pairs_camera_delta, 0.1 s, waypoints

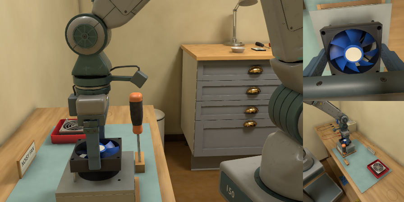R -106 96 582, 1 95 30, 7 30 -95, 91. Camera 408, 0 -95 -30

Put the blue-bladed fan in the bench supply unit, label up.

position x=+0 y=+10 z=+3 rotation rx=+0.3 ry=-0.2 rz=+0.1 grip=-10
